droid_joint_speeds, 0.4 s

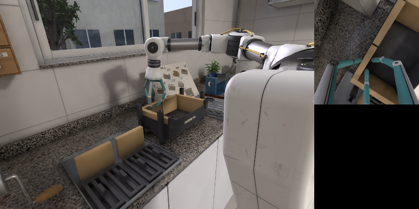R joints 106 40 -98 82 -85 85 34, 630 -162 120, 14 2 -99, -98 -14 -15, 36, tips 0 -25 200, 21 12 200, -21 12 200. Torso joints 340. Base. Camera -32 274 421, 77 -54 -35, -59 -80 -7

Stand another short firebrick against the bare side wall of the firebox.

[0.13, -0.09, 0.06, -0.05, 0.10, 0.20, 0.04, 0.76, 0.000, -0.010, 0.000, 0.006, 0.004, 0.000, -0.006, 0.004, 0.000, 0.000, 0.000, 0.000, 0.000]
